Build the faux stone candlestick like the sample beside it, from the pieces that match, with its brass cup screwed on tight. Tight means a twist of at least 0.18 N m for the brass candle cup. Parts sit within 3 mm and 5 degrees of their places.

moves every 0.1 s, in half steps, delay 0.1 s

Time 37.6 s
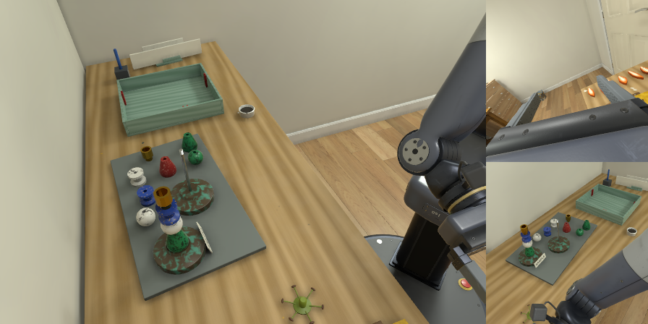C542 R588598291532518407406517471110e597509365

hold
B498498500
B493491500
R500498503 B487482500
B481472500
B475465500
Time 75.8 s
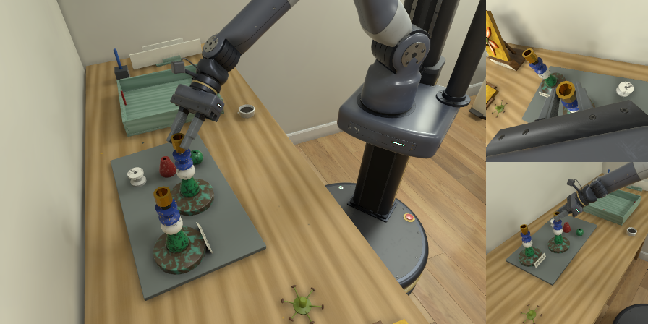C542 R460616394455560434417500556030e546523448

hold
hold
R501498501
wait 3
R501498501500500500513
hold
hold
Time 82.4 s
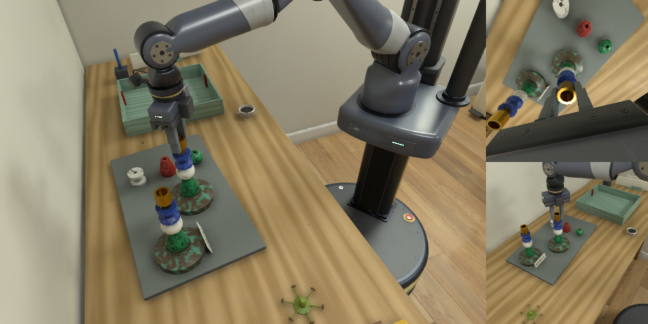C542 R461618396500600501539499592030e535540431

R501498501500606500500
R501498501500606500500
R501498501500606500500
R501498501500606500500
R501498501500606500500
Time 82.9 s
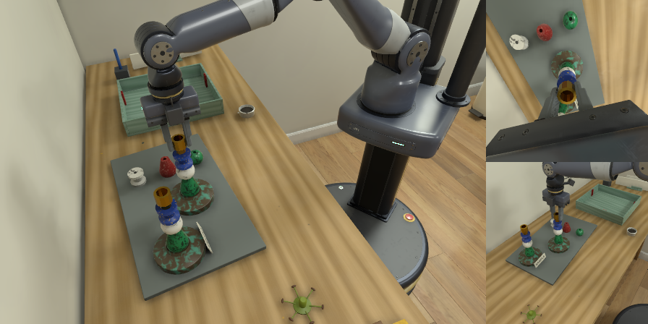C542 R461618396500600501598500517030e535540431

R501498501499604499500
R501498501499606499500
R501498501500606500500
R501498501500606500500
R501498501500604500500
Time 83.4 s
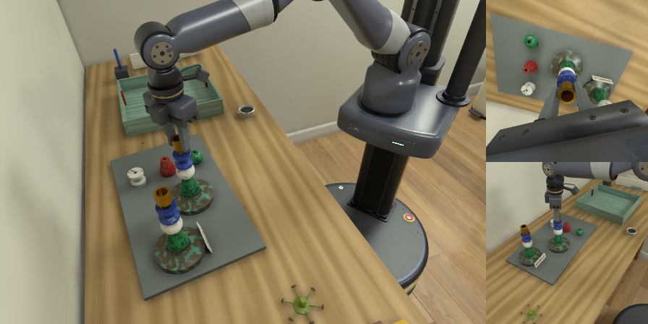C542 R461618396500600501569501427030e535540431

R501498501500606500500
R501498501499606499500
R501498501499604499500
R501498501500606500500
R503498500500606500500
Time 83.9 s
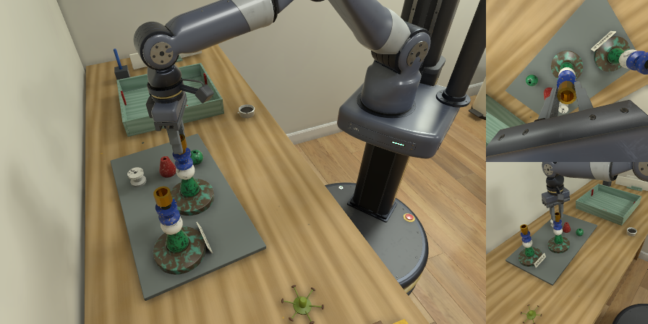C542 R461618396500600501487501401030e535540431

R503498500499606501500
R501498501499606501500
R501498501500606500500
R501498501500608500500
R501498501499606501500
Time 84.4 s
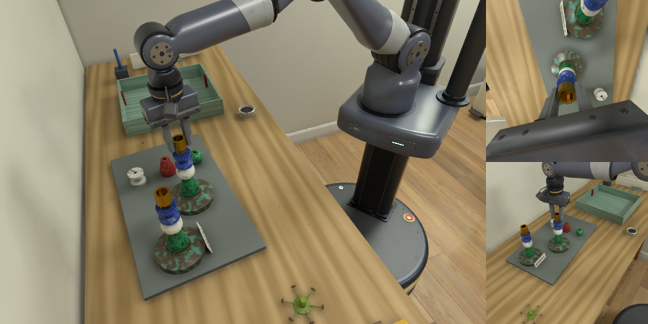C542 R461618396500600501406501466030e535540431

R501498501499604501500
R501498501500606500500
R501498501499608501500
R501498501499606501500
R501498501500598500510
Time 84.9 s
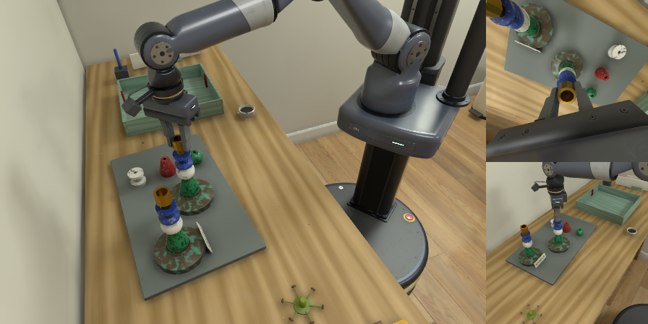C542 R461618396500600501420500561030e535540431

R501498501500560500508
R503498500499522501500
hold
R501498501500492500500
R501500501500452500500
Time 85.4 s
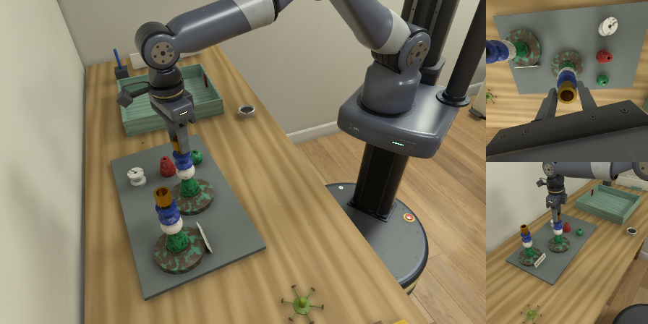C542 R461618396500600501438500579038e535540431

R501500501500412500500
R501498501500392500500
R501498501500388500500
R501498501500388500500
R501498501500388500500
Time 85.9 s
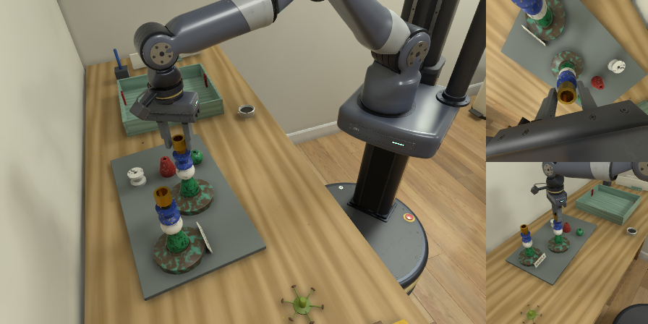C542 R461618396501600501400501496038e535540431

R501498501499388501500
R504498502499390501500
R504498502500388500500
R501498501501388501500
R500498500501388501500
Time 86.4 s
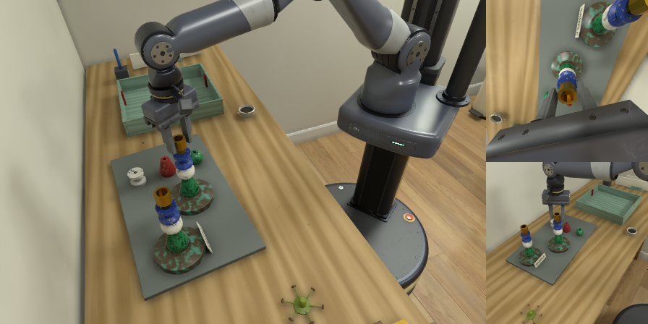C542 R461618396500600501454501411038e535540431

R501498501500388500500
R501498501500388500500
R501498501500388500500
R501498501500388500500
R501498501500388500500
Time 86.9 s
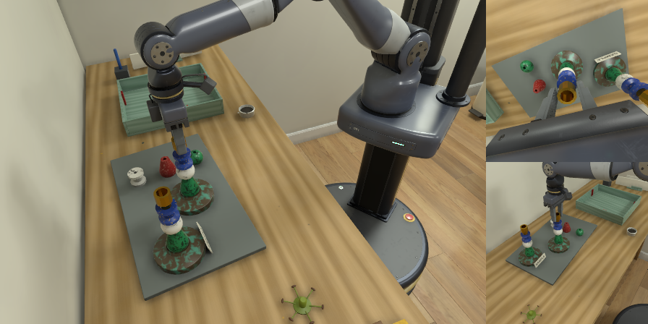C542 R461618396500600501554500416038e535540431

R501498501500390500500
R503498500500388500500
R504500502500388500500
R503498503500388500500
R501498501499388501500
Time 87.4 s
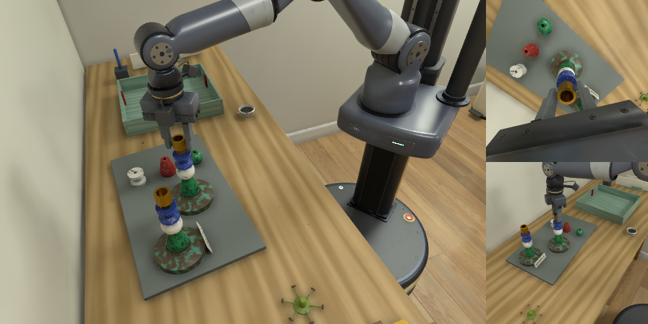C542 R461618396501600501600499493038e535540431

R501498501499388501500
R501498501501388501500
R501498501501388501500
R501498501500388500500
R501498501500388500500
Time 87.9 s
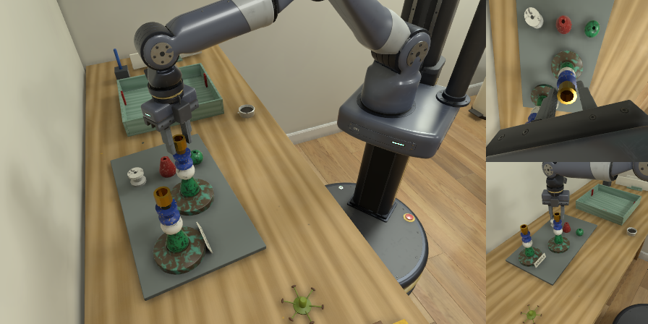C542 R461618396500600501556499583038e535540431

R501498501500388500500
R503498500500394500500
R501498501499434501500
hold
hold
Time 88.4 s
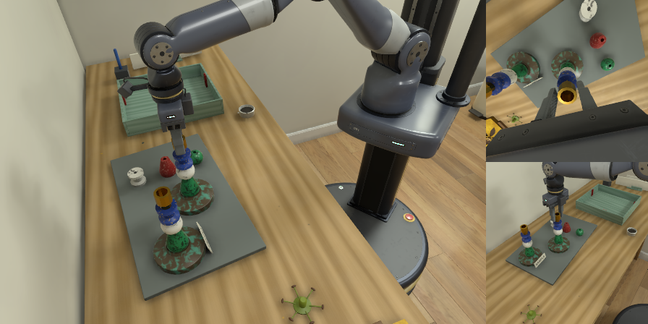C542 R461618396500600500478500597038e535540431

R501498501500500500481
hold
hold
hold
hold
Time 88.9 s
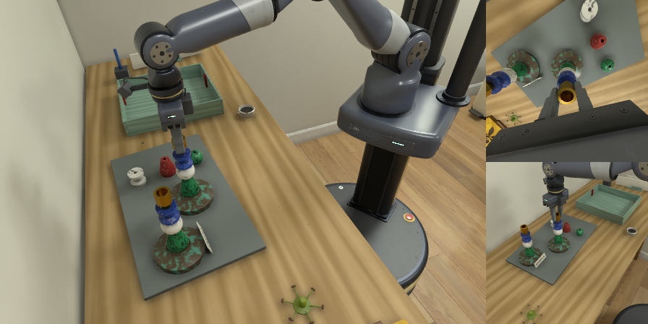C542 R461618396500600501478500597030e535540431

hold
R503500500500548500500
R503500500500594500500
R501500501500610500500
R501500501500612500500
R501500501500612500500
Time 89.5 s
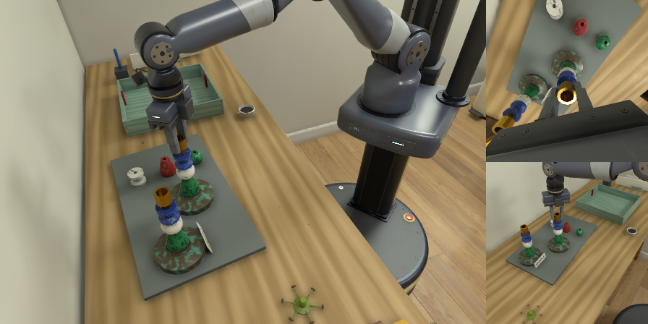C542 R461618396500600501551499586030e535540431

R503500500500612500500
R503500500500612500500
R503500500499612499500
R501500501499612499500
R501500501500610500500
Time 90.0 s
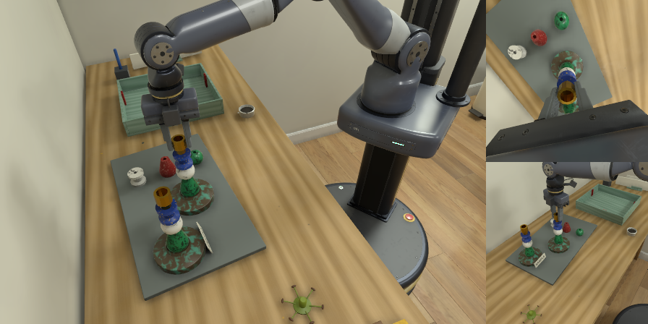C542 R461618396500600501600500500030e535540431

R501500501500612500500
R503500500499612499500
R503500500497612500500
R501500501499614501500
R501500501499612499500
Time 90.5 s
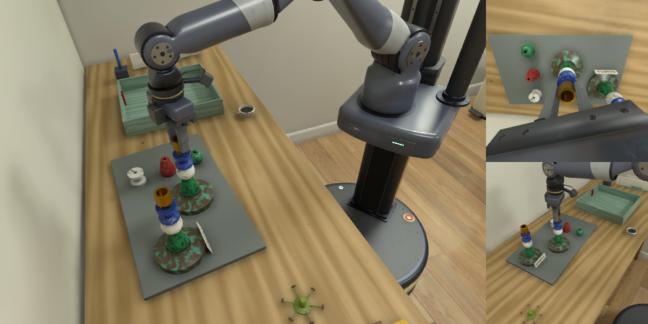C542 R461618396500600501558501419030e535540431

R501500501499612499500
R501500501499612501500
R501500501499610501500
R501500501500612500500
R501500501500612500500
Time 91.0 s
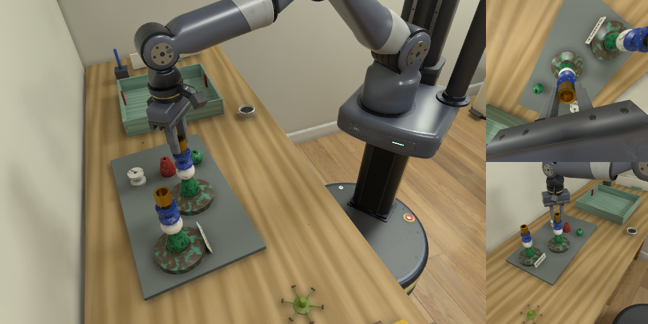C542 R461618396500600501459501409030e535540431

R501500501499610501500
R501500501499612501500
R501500501500612500500
R501500501500612500500
R501500501499612501500
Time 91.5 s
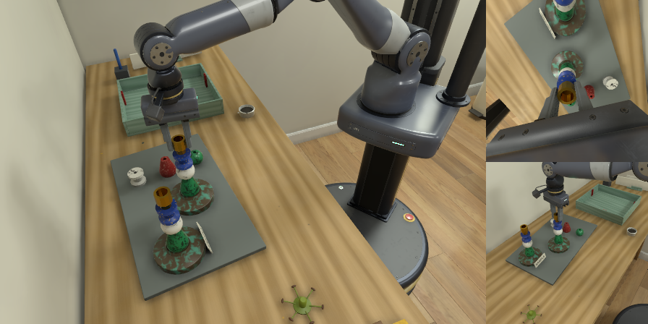C542 R461618396501600501400501501030e535540431

R501500501499612501500
R501500501500610500500
R501500501500604500510
R501500501500566500508
hold
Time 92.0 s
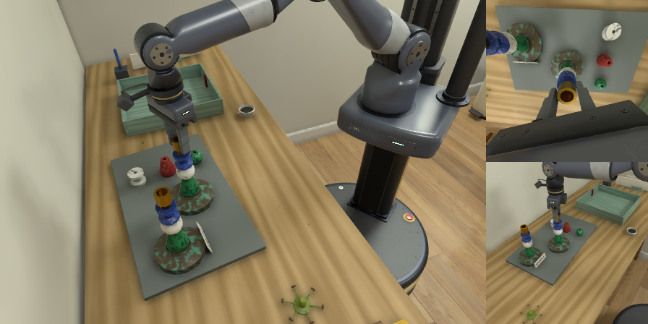C542 R461618396501600501437500577040e535540431

hold
R503498500499492501500
R503498500499454501500
R501496501500412500500
R501496501501392501500
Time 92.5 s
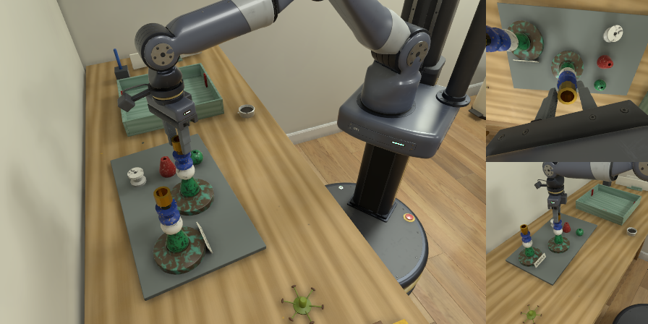C542 R461618396501600501417500555038e535540431

R501498501500390500500
R501498501500388500500
R501500501500388500500
R503498503500388500500
R501498501500390500500
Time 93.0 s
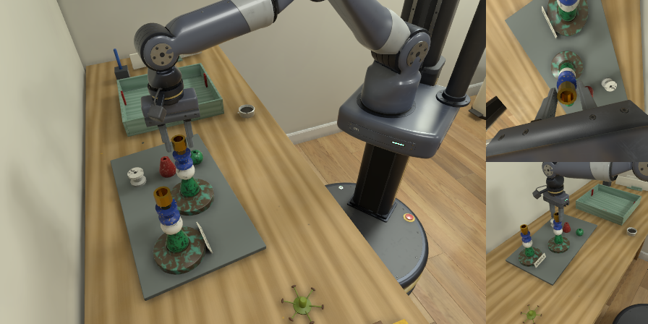C542 R461618396500600501410501456038e535540431

R501498501499388501500
R503498500500386500500
R501498501500390500500
R501500501500390500500
R503498503500390500500
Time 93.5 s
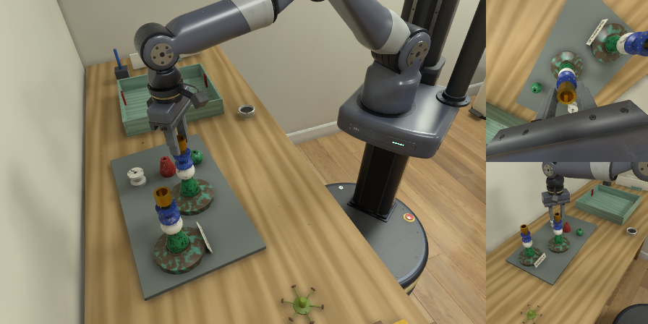C542 R461618396500600501493501400038e535540431

R501498501500388500500
R501498501500388500500
R501498501500388500500
R503498500499386501500
R503498500499390501500
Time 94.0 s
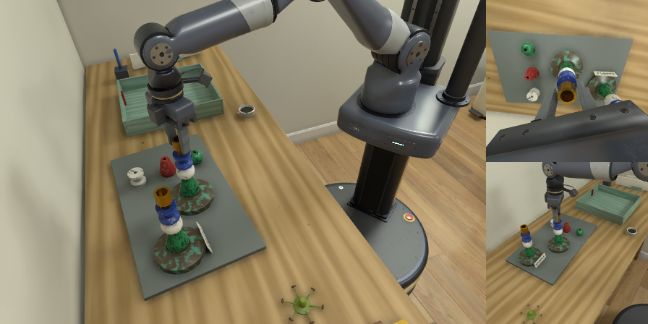C542 R461618396501600500583500444038e535540431

R501498501501388501500
R501498501501388501500
R501498501500388500500
R501498501500388500500
R501498501500388500500
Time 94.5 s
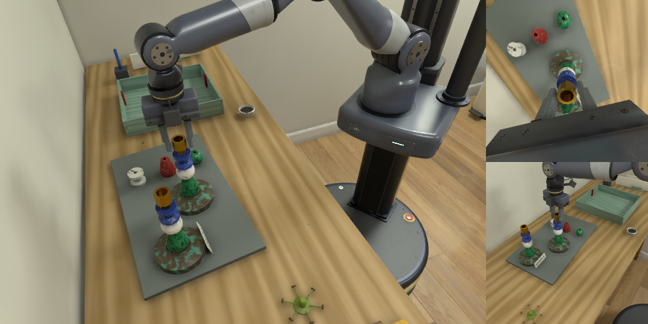C542 R461618396500600501594499534038e535540431

R501498501500388500500
R501498501500390500500
R503500503499390501500
R504500502499388501500
R501498501500394500500
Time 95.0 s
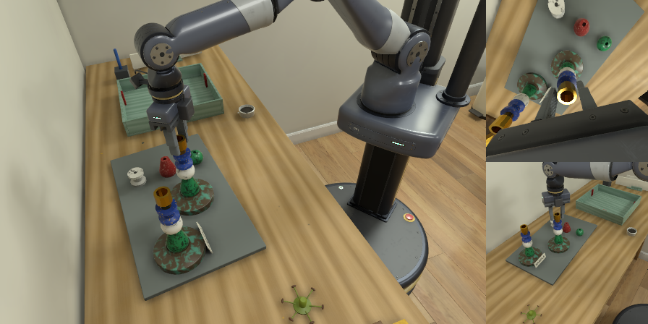C542 R461618396500600500507500600038e535540431

R500498500501434501500
R501498501
hold
R501498501500500500481
hold
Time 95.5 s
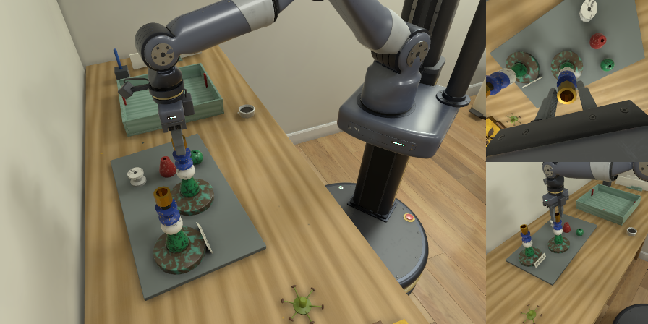C542 R461618396500600501478499598037e535540431

hold
hold
hold
hold
R501498501500548500500
R501498501500594500500
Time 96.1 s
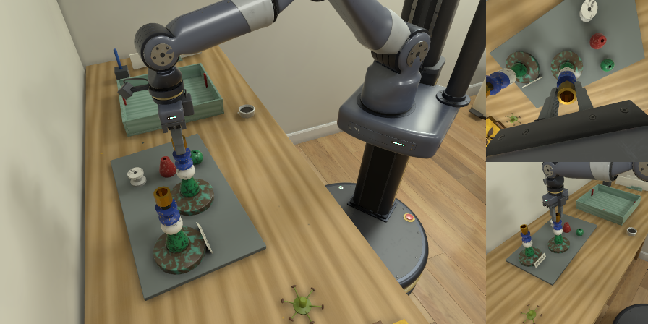C542 R461618396500600501491499600031e535540431

R501498501499610501500
R501498501499610501500
R501498501500612500500
R501498501500612500500
R501498501499612501500
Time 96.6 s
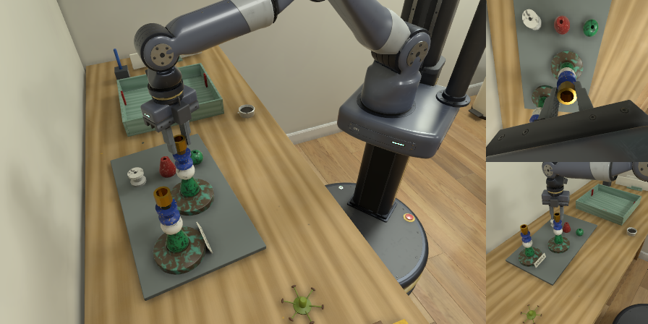C542 R461618396500600501581499559031e535540431

R501498501499614501500
R501498501500612500500
R501498501500612500500
R501498501499614501500
R501498501499612501500
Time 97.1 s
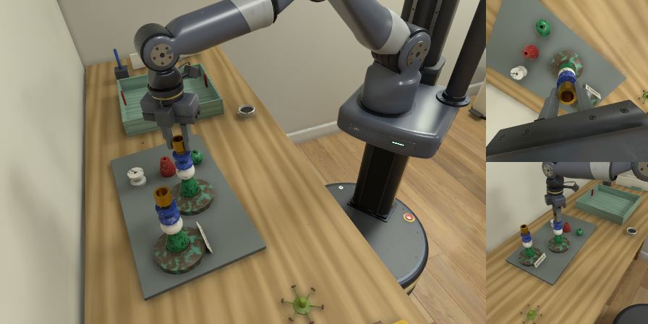C542 R461619396500600501595500469031e535540431

R501498501499612501500
R501498501500610500500
R501498501500614500500
R501498501500612500500
R501498501500610500500
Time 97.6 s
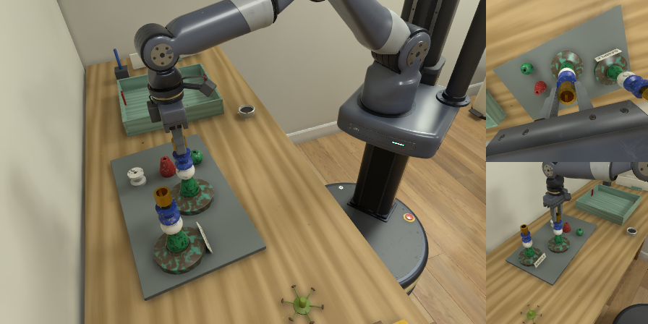C542 R461619396500600501510501401031e535540431

R501498501500612500500
R501498501500612500500
R501498501500610500500
R501498501500612500500
R501498501500610500500
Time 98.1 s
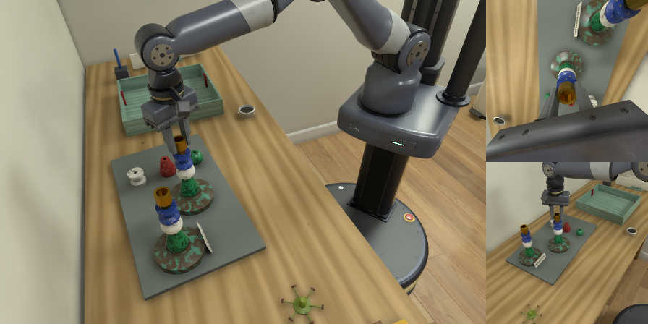C542 R461619396500600501425501433031e535540431

R501498501500612500500
R501498501500612500500
R501498501500612500500
R501498501500612500500
R501498501500614500500
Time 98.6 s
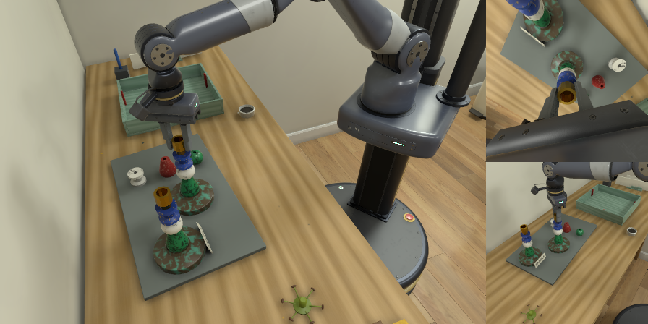C542 R461619396500600501409500540031e535540431

R501498501500604500510
R501498501500566500507
R503498500500524500500
hold
R501498501500492500500
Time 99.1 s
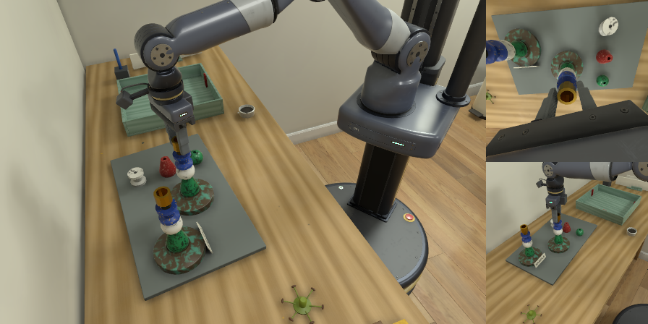C542 R461619396500600501440499580038e535540431

R503498503500454500500
R503500503500412500500
R501498501499392501500
R501498501499388501500
R501498501500388500500
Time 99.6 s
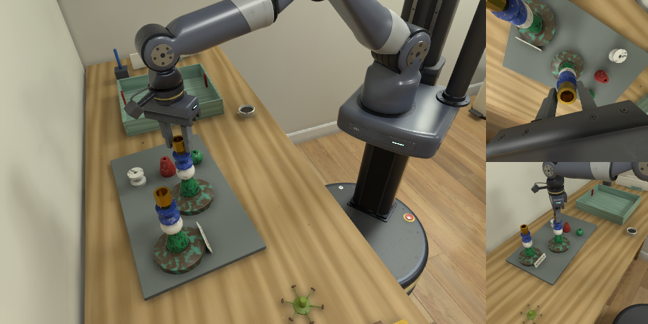C542 R461619396500600500401500517038e535540431

R501498501500388500500
R503498500500388500500
R501498501500386500500
R501498501500388500500
R501498501500388500500
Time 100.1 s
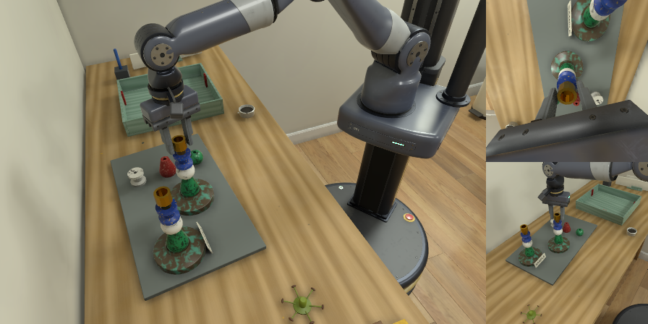C542 R461619396501600501428501430038e535540431

R503498500500388500500
R503500500499388501500
R501500501499390501500
R501498504501390501500
R501498501501388501500
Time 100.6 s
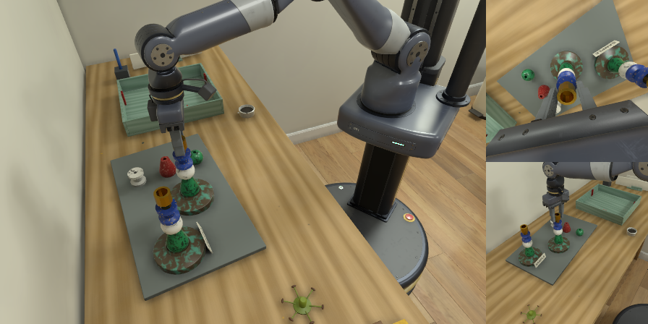C542 R461619397500600501534501406038e535540431

R503498500500388500500
R501498501500388500500
R501498501500386500500
R501498501500388500500
R501498501500390500500
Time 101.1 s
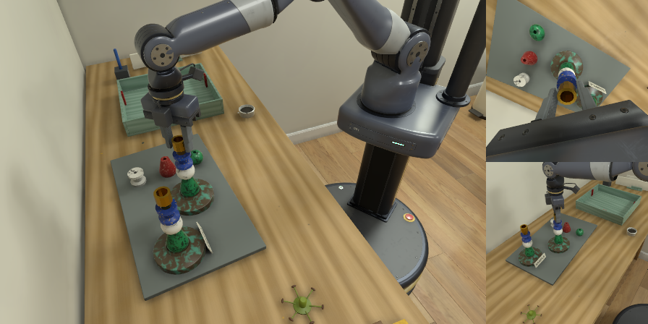C542 R461619396501600501596500474038e535540431

R501498501500390500500
R501498501499390501500
R503498500499388501500
R503498503501388501500
R501498501501390501500
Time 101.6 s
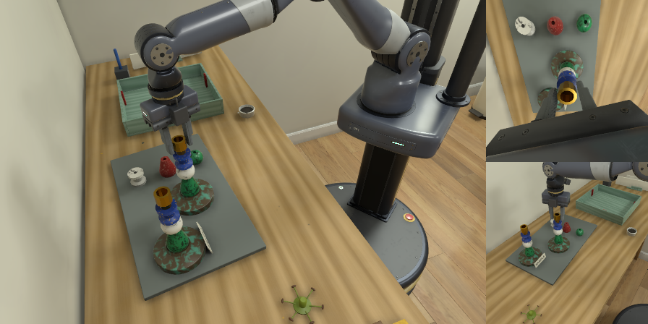C542 R461619396501600500572499570038e535540431

R501498501500388500500
R501498501500388500500
R501498501499396501500
R503498500499436501500
R501498501500478500500
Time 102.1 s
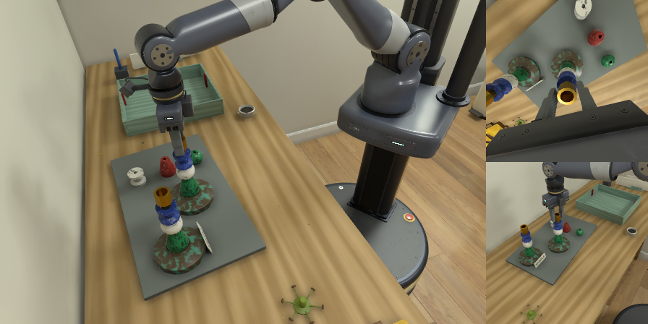C542 R461619396500600500482500598038e535540431

R501498501500496500500
R501498501500500500481
hold
hold
hold
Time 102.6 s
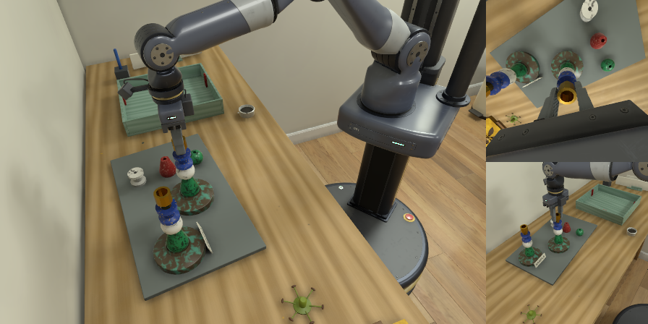C542 R461619396500600501478499597031e535540431

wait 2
R501500501500546500500
R501500501500592500500
R501500501500610500500
R501500501500612500500
R501500501500612500500
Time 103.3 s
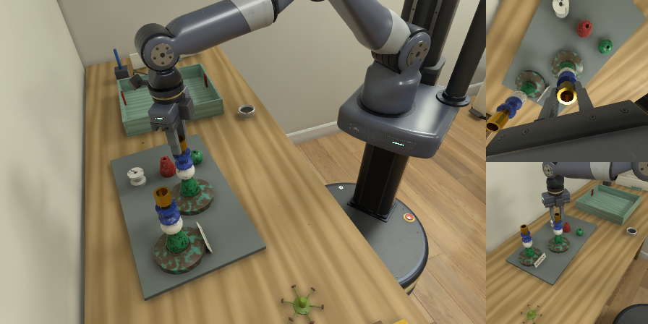C542 R461619396500600501532499595031e535540431

R501500501500612500500
R501500501500612500500
R501500501500612500500
R501500501500612500500
R501500501500612500500
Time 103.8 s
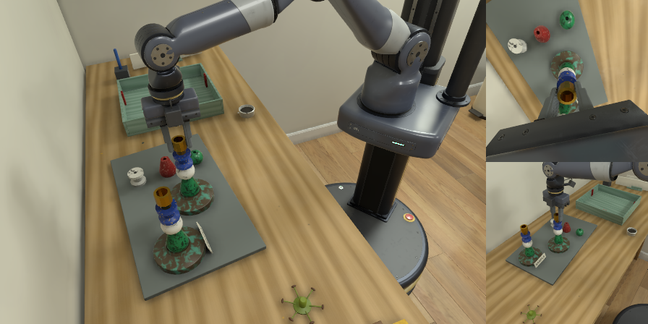C542 R461619396500600501600500510031e535540431

R501500501500612500500
R501500501500612500500
R501500501500610500500
R501500501500612500500
R501500501499612501500
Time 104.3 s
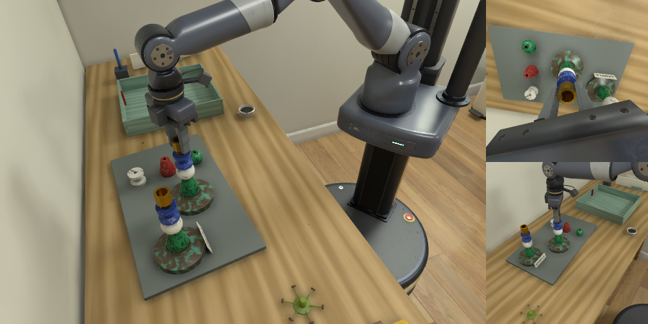C542 R461619396500600501566501425031e535540431

R501500501499612501500
R501500501499612501500
R501500501499612501500
R501500501499612501500
R501500501499612501500
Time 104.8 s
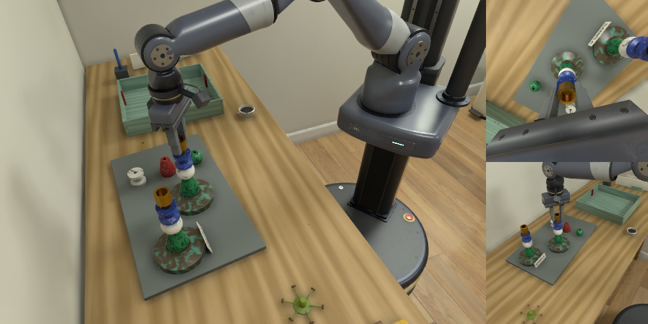C542 R461619396500600501459501409031e535540431

R501500501499612501500
R501500501499612501500
R501500501499612501500
R501500501499612501500
R501500501499612501500
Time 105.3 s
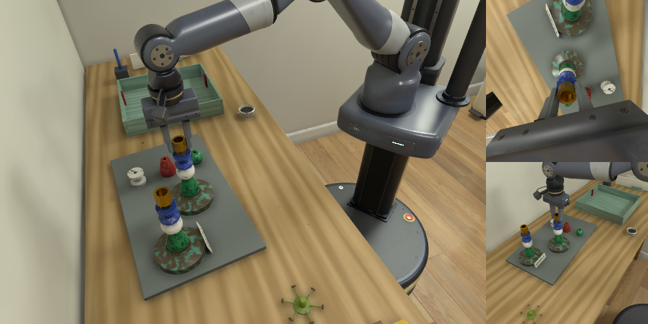C542 R461619396501600501400501490031e535540431

R501500501499610501500
R501500501499612501500
R501500501500606500510
R501500501500566500507
hold
